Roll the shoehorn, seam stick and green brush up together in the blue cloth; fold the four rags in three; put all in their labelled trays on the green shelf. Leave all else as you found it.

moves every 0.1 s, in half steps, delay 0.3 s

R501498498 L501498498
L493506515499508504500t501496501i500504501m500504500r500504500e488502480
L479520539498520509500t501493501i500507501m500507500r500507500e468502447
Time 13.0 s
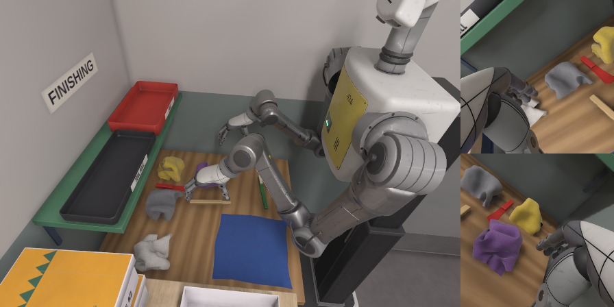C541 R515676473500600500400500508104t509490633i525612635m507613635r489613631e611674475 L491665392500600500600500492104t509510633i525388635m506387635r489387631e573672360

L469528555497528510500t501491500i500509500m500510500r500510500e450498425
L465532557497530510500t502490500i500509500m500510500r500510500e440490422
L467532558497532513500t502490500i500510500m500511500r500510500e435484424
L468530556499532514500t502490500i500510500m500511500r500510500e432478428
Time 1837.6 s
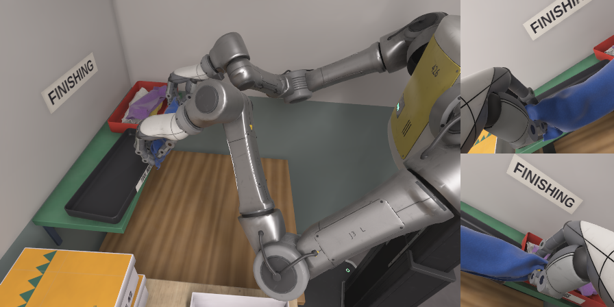C541 R466602425476597497405477521000t519551631i527565637m506555632r489555632e566603466 L461602370478597509597522493000t518453632i525439636m506441635r489446631e534618311

R483496486t501518491e484478495 L480496487t502479490
R484496488500498500500t501518491e483472502 L481496488t502479490
R483496489t501518491e483472502 L481496488500500500500t502479490
R483498489t501518491e484476495 L480496490t502479490
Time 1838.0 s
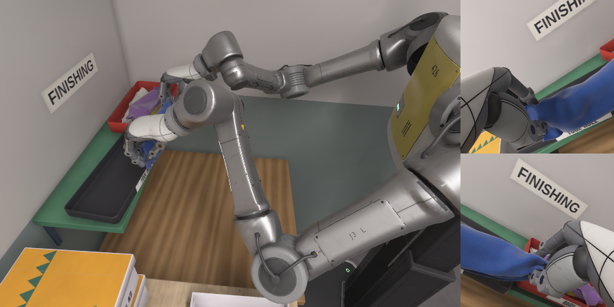C541 R462601422477597496404478519000t519551631i527565637m506555632r489555632e562599465 L456601367478597508597522493000t518453632i525439636m506441635r489446631e533616309

R483498489t501518491 L479496488500502500500t502479490
R483496486500498500500t501518491 L480498487t502479490
R483498486t501518491e484478488 L481498488500502500500t502479490
R483500486t501518491e483474492 L481498488t502479490
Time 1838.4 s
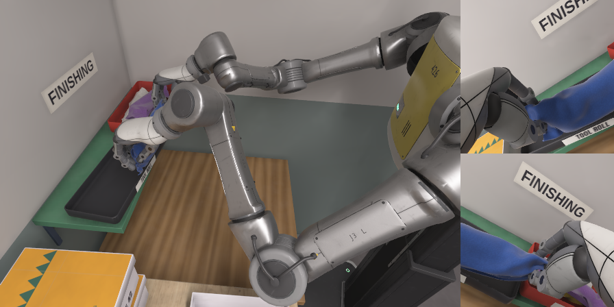C541 R457601419477597497404478518000t519551631i527565637m506555632r489555632e559593465 L451601364479597508597522492000t518453632i525439636m506441635r489446631e531614307

R483500489498500499500t501518491e485472493 L481500488498502499500t502479490
R485500490t501518491e484476488 L480502490t502479490
R483500489t501518491 L480500490t502479490
R483502489500498500500t501518491 L481502488500500500500t502479490
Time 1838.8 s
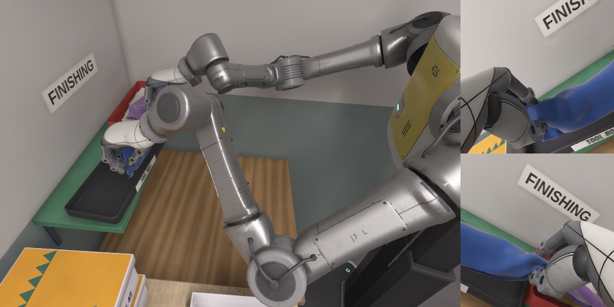C541 R453601416478597497404478518000t519551631i527565637m506555632r489555632e556589463 L446601361479597508597522491000t518453632i525439636m506441635r489446631e530612306

R483502489t501518491 L481502488t502479490
R484502488t501518491 L481502488501502498500t502479490
R484504488500500500500t501518491 L481504488t502479490
R483506489t501518491 L480504490t502479490
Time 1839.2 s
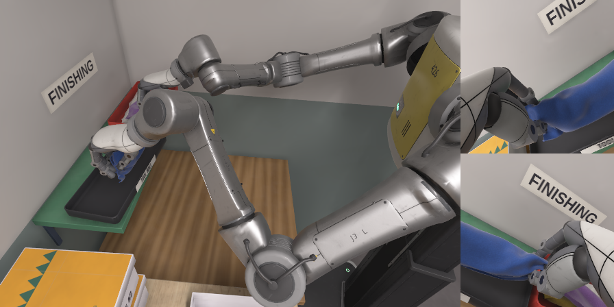C541 R449602413479598496404480517000t519551631i527565637m506555632r489555632e554586460 L441602359480598508597520490000t518453632i525439636m506441635r489446631e529611305

R483506489500500500500t501518491 L480506490t502479490
R488504493t501518491 L486504492498500499500t502479490
Rt501518491 L495500496t502479490
Rt501518491 Lt502479490
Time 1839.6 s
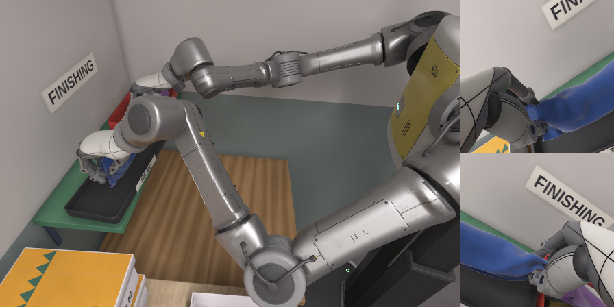C541 R444604410480598496403481517000t519551631i527565637m506555632r489555632e552584455 L437604356482598508598519489000t518453632i525439636m506441635r489446631e528609304

Rt501518491 Lt502479490
Rt501518491 Lt502479490
R504498501t501518491 Lt502479490
Rt501518491 Lt502479490
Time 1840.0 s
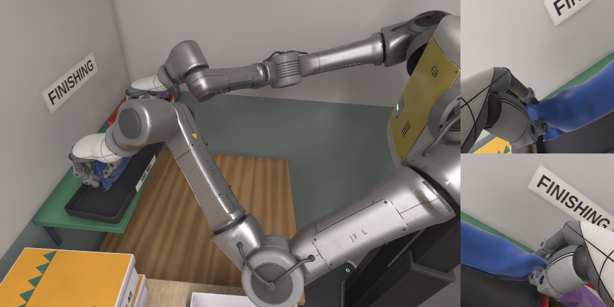C541 R442605409480598496403481517000t519551631i527565637m506555632r489555632e551583453 L434605355482598508598518489000t518453632i525439636m506441635r489446631e527608304

R504498501t501518491 Lt502479490
Rt501518491 Lt502479490
Rt501518491 Lt502479490
Rt501518491 Lt502479490
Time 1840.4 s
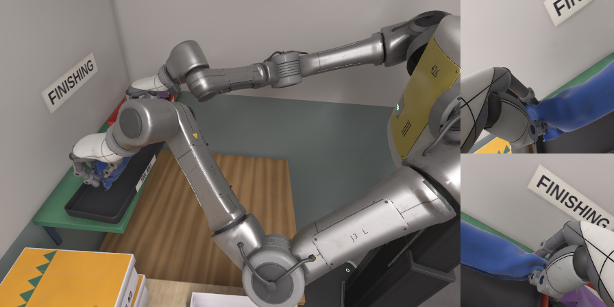C541 R442605409480598496403480517000t519551631i527565637m506555632r489555632e551583453 L434605355482598508598519489000t518453632i525439636m506441635r489446631e528608304

Rt501518491 Lt502479490
R504500501t501518491 L504498501t502479490
R504506501500500497500t501518491 L502506501500502500500t502479490
R503514502t501518491 L500514503498502499500t502479490
R503518502501500498500t501518491 L500520503t502479490
R503520502502500497500t501518491 L500518503498502499500t502479490
R502518501t501518491 L500518503t502479490
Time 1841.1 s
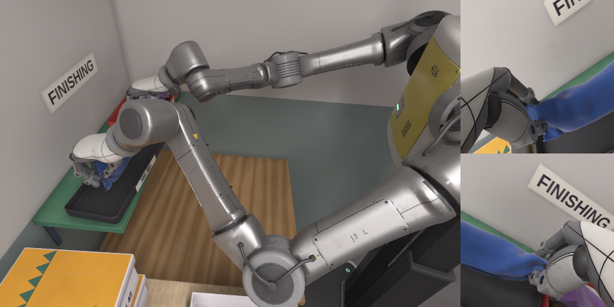C541 R442605409480598496403481517000t519551631i527565637m506555632r489555632e551583453 L434605355482598508598519489000t518453632i525439636m506441635r489446631e528609303

R502516501501500498500t501518491 L500516503500502497500t502479490
R503518502501500498500t501518491 L500516503t502479490
R503516502501500498500t501518491 L500514503498502499500t502479490
R502516501501500498500t501518491 L500516503498502499500t502479490
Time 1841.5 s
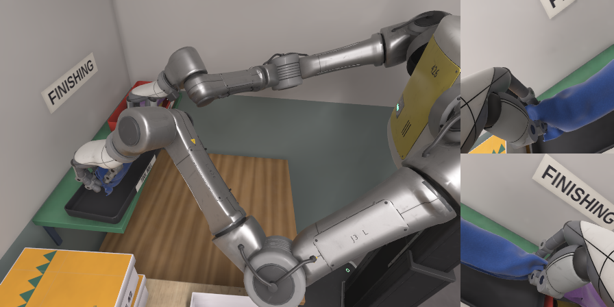C541 R442610409482598497403483517000t519551631i527565637m506555632r489555632e551584451 L433610355484598507598517487000t518453632i525439636m506441635r489446631e529610304

R502514501502500497500t501518491 L502514501t502479490
R502512501t501518491 L500512500500500497500t502479490
R502510501500500497500t501518491 L499512502t502479490
R502512501t501518491 L500510503498502499500t502479490
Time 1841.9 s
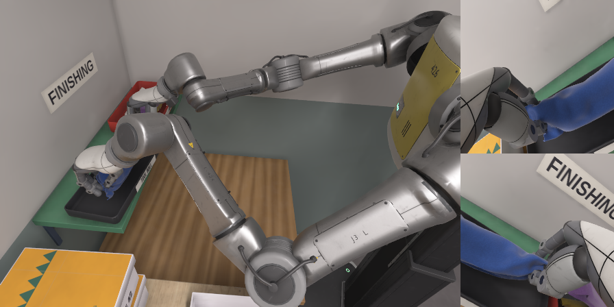C541 R442614410484599498403484517000t519551631i527565637m506555632r489555632e551585450 L433614355485599506598515486000t518453632i525439636m506441635r489446631e529610304

R500510503t501518491 L500510503498502499500t502479490
R502510501501500498500t501519491 L499508502500500497500t502479490
R502510501t501519491 L500508503t502479490
R502508501500500497500t501518491 L500508500t502479490
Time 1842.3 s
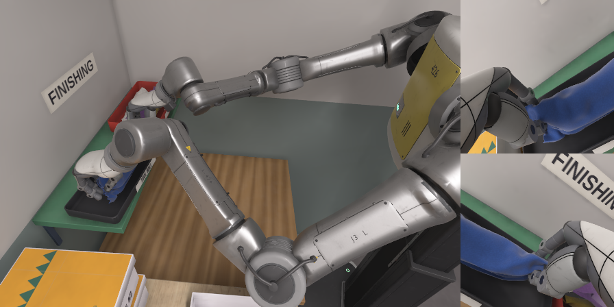C541 R441617410486599499402486517000t519551631i527565637m506555632r489555632e551585448 L432617355487599506598514486000t518453632i525439636m506441635r489446631e529611304

R500508503t501519491m500497499 L500508500498500499500t502479490
R499506502t501519491 L499508502t502479490
R499506502t501519491 L500506503500500497500t502479490
R500506503498500499500t501519491i495479492 L499506502t502479490
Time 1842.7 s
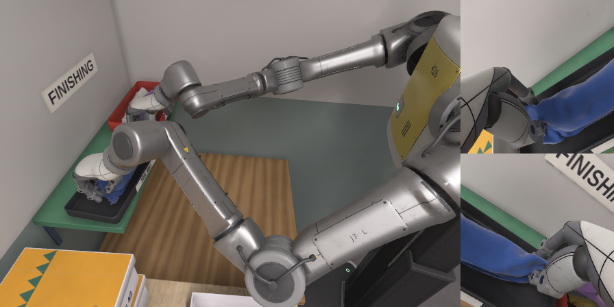C541 R440620410488599499402488517000t519551632i527565637m506555632r489555632e551585447 L431620355488599506598512486000t518453632i525439636m506441635r489446631e529611305

R500506503500500497500t502519490r500499500 L499504502t502479490
R499506502t502519490 L499504502t502479490
R500504500t502519490 L499504502500500500500t502479490
R500504500t502519491 L499504502t502479490
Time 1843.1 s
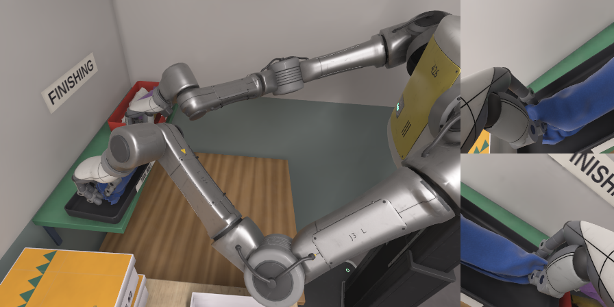C541 R439622410488599499402488517000t519551632i527565637m506555633r489555632e551585445 L431622355490599505598510486000t518453632i525439636m506441635r489446631e529611306

R500504503t502519491 L499504502t502479490
R500504503t502519491 L499504502t502479490
R499504502498500499500t502519490 L499504502498500499500t502479490
R499504502t502519490 L499504502t502479490
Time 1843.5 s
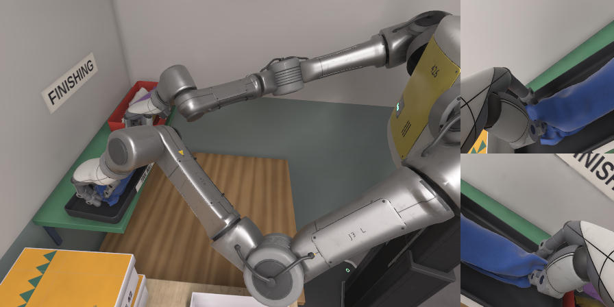C541 R439623410489599499402490517000t519551632i528565637m506555633r489554632e550584443 L430623355491599506598510486000t518453632i525439636m506441635r489446631e529611306

R499502502t502519490 L496504502t502479490
R500504503t502519491 L496504502501500498500t502479490
R500504503t502519491 L498502503t502479490
R499502502500500500500t502519491i494479492 L499502502t502479490
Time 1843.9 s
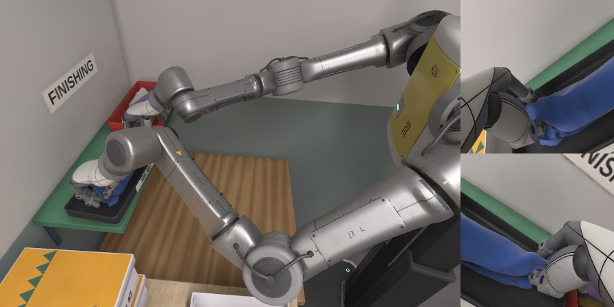C541 R437625410490600498402491517000t519551632i528565637m506555633r489554632e550583442 L429625355491600505599509486000t518453632i525439636m506441635r489446631e528610307

R499502502t502519490 L499502502t502479490
Rt502519490i495478492 Lt502479490
Rt502519490 Lt502479490
R506496502500500500500t502519490 Lt502479490
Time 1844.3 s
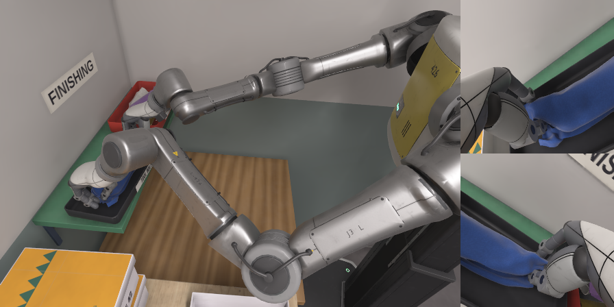C541 R436626410490600498402491517000t519551632i527565637m506555633r489554632e549582440 L427626356492600505599508486000t518453632i525439636m506441635r489446631e528610307

Rt502520490 Lt502479490
Rt502520490 Lt502479490
R504496501t502520490 Lt502479490
Rt502520490 Lt502479490
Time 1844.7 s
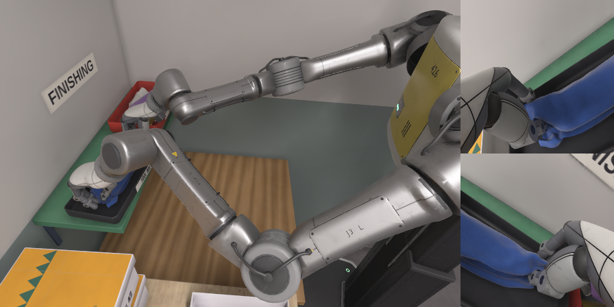C541 R436627410491600499402491517000t519550632i526565637m506554632r489554632e549582439 L427627356492600505599508486000t518453632i525439636m506441635r489446631e528610308

Rt502520490 Lt502479490
Rt502520490 Lt502479490
Rt502520490 L503496502t502479490
Rt502520490 Lt502479490
Rt502520490 Lt502479490
Rt502520490 Lt502479490
Rt502520490 Lt502479490
Rt502520490 Lt502479490
Rt502520490 L504496501t502479490
R509498502t502520490 L507496501t502479490
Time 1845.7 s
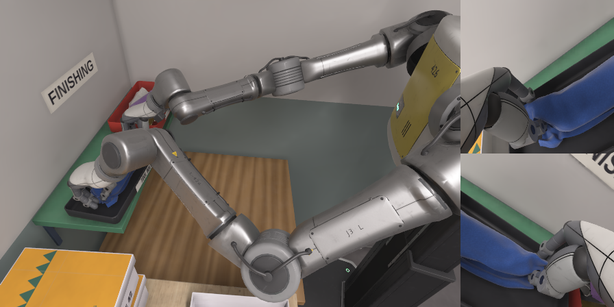C541 R435627410491600499402491517000t519550632i526565637m506554632r489554632e549582439 L427627356492600505599508486000t518453632i525439636m506441635r489446631e528610308

R512496501t502520490 L510498500t502479490
R512496501t502520490 L510498500t502479490
Rt502520490 Lt502479490
R507498501t502520490 L506496502t502479490
R507498501t501517492i496480492r500501500 Lt502481492i497516494m500507497r500499500
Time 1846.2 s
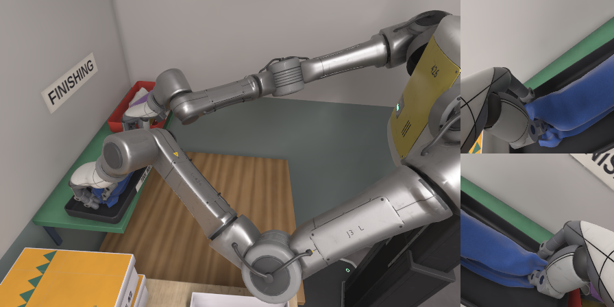C541 R436626410491600499402491517000t519550632i526565637m506554632r489554632e549582440 L428627356492600505599509486000t518453632i525439636m506441635r489446631e528610307

Rt500507497i497486495m500502501r500504500 Lt500491497i498510496m500503498r500496500
Rt498494501i499494497m501506502r500507500 Lt499503501i500503499m500499500r500493500
Rt498490502i499496498m501507502r500507500 Lt499507502i500500499m500498500r500493500
Rt498489503r500504500 Lt499507502
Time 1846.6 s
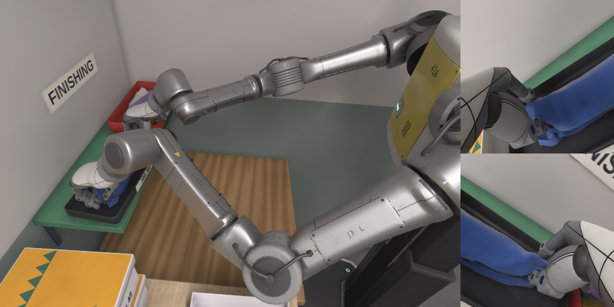C541 R437627410491600499402491517000t519550632i526565637m506555632r489555632e550583440 L428627356492600505599508486000t518454632i525439636m506441635r489446631e528610307

Rt499492502m500502501 Lt499506502
Rt499495501i500502500m500503501r500503500 Lt499504500i500497500m500497500r500497500
Rt500498500 Lr500497500
R506496502i500502500 L504496501
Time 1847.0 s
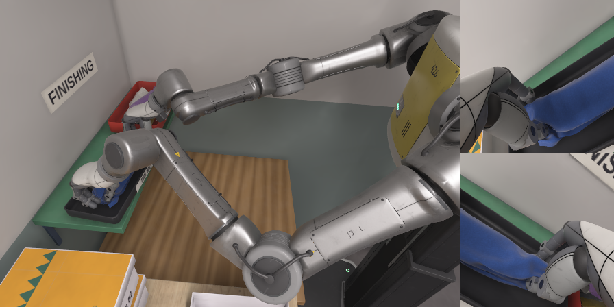C541 R437627410491600499402491517006t517539634i525561635m507562635r489562631e550583440 L428627356492600505599508486005t517460634i525439635m506439635r489438631e528610307

Ri500501500
Rt500498500i500503500m500502500r500502500 Lt500503500i500497500m500497500r500497500
Ri500503500m500503500r500503500 L502496501
R504496501
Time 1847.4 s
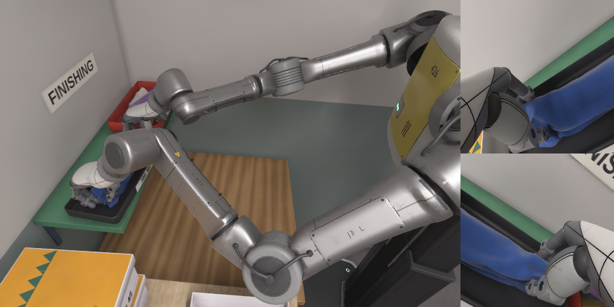C541 R437626410491600499402491517011t516536635i525564635m507564636r489565631e550583440 L428626356492600505599508486011t516463634i525436635m506436635r489435631e528610307

hold
Rt500498499i500502500m500502499r500502500 L504496501t500503500i500497500m500497500r500497500
Rt500497499i500503500m500503499r500503500
R506496502m500502500
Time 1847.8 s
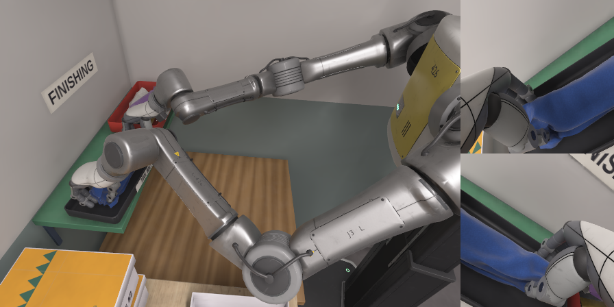C541 R437626410491600499402491517016t516535635i525567635m507567636r489567631e550583441 L428626356492600505599508486016t516466634i525433635m506433635r489433631e528610307

Rt500498500 L504496501
R506496502t499497500i500503500m500503500r500503500 Lt500502500i500497500m500497500r500497500
Rm500503500
R504496501 L503496502
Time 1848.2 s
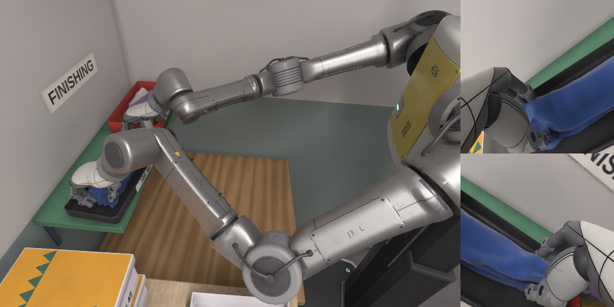C541 R437626410491600499402491517021t516532634i525569635m507569635r489570631e550583441 L428626355492600505599509486022t515469634i525431635m506431635r489430631e528610307

hold
Rt500497500i500503500m500503500r500502500 L503494502t499503500i500498500m500497500r500498500
R506494502
Rt499497500i500503500m500503500r500503500 L504494501t499503500i500497500m500497500r500497500
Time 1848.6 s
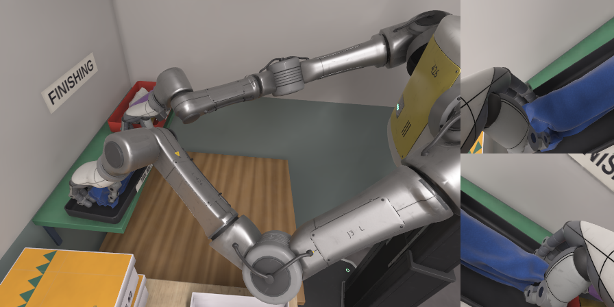C541 R437626410491600499402491517027t515529634i525572635m507572635r488573632e550583441 L428626356492600505599509486026t515470634i525428635m506428635r489427631e528610307

R506494502t499497500i500503500m500503500r500503500 L504494501t499504500i500497500m500497500r500497500
R506494499t499496500i500503500m500503500r500504500 L503492500i500497500r500497500
R504492501t499496500i500504500m500504500r500504500 L503492500t499504500i500496500m500496500r500496500
R504490501 L504492501m500498500
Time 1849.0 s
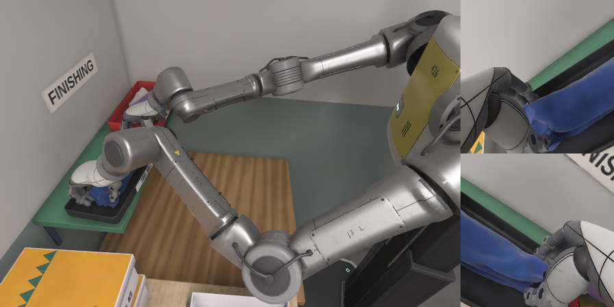C541 R437625410491600499402491517032t515527634i525575635m507575635r488575632e550583441 L428625356492600505599509486031t515473634i525426635m506425635r489425631e528610307

R506490502t500498500i500502500r500502500 L504490501t500503500i500497500m500497500r500497500
R508488503t500498500i500502500m500502500r500502500 L504488501r500498500
R508486503500500503500i500501500 L504486501499500502500
R506484502t500498500i500501500e498490503 L504484501500500503500t500502500i500499500m500499500r500499500
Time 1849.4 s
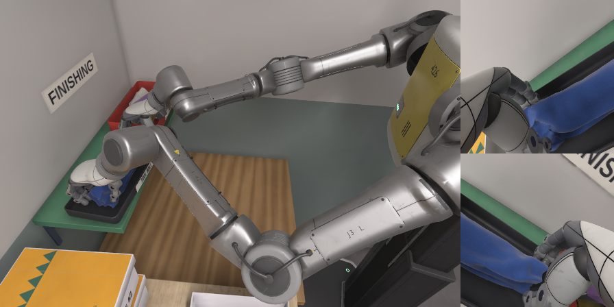C541 R437625410491600499402491517041t514522634i525579635m507580635r488580632e549582441 L428624355492600505599509486040t514477634i525421635m506421635r489420631e528610307

R508482503 L504480501m500499500
R508478503i500501500m500501500r500501500 L506478499i500499500m500499500r500499500
R509478502500500503500i500501500 L506476499499500502500i500499500m500499500r500499500
R509476502t500499500i500502500m500501500r500502500 L506476499t500501500i500498500m500499500r500498500
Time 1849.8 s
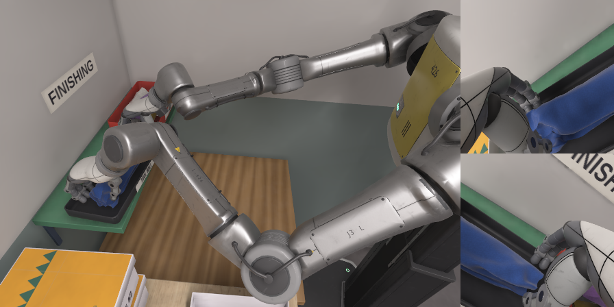C541 R437622410490599499402490517045t514520634i525581635m507581635r488582632e549582443 L428622355491599506598510486044t514480634i525419635m506419635r489418631e527609307

R508474503 L506474499500500503500m500499500
R506472505t500498500m500501500 L506472499t500502500m500498500
R509472505 L506472499m500499500
R508476503500500503500 L506476499
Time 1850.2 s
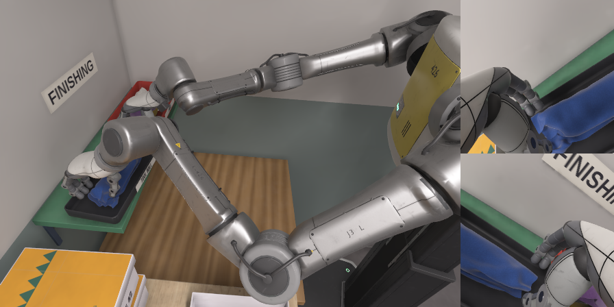C541 R438618410488599499402489517047t513519634i525583635m507582635r488583632e549581445 L429617355490599505598510486047t513481634i525417635m506418635r489417631e527608306

L504486501499500502500
L504494501
hold
hold
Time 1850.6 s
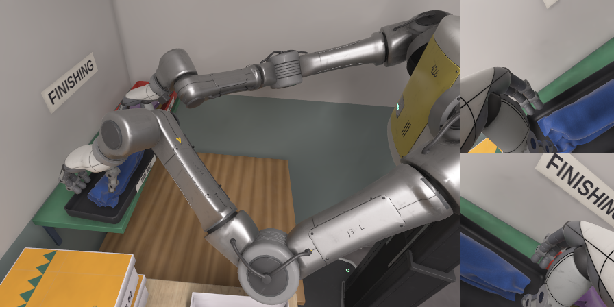C541 R438613411487599499402488517049t513518634i525583635m507583635r488584632e549580447 L429613355489599506598511486049t513482634i525417635m506416636r489416631e526607306

R520496498500498503500t500501500i500499500r500498500 L515492497502500501500e502500491
R532496495499498507500t500507500i500496500m499498500r500495500 L526486493502498504500e508506483
R539496495498500509500t500501500i500499500m500499500r500499500 L531482489501496506500
R538496494498500509500t500503500i500497500m500496500r500497500 L530482488502496504500
R533498493501500508500t501503500i500495500m500495500r500496500 L529486490502498504500
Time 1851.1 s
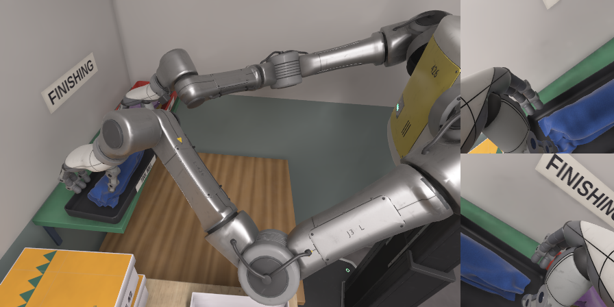C541 R439613411487599499402487517049t513518634i525583635m507583635r488583632e550581448 L430612354489599506598512486049t513482634i525417635m506416636r489416631e526607305

R532500492501500508500m500495500r500494500 L525486491502498504500
R530500491499500507500t501503500i500495500m500495500e512518514 L525488491502498504500
R530500491499500507500t500503500i500495500m500495500r500496500 L525488491502496504500
R529498492501500508500t500503500m500495500r500496500 L526488493502496504500
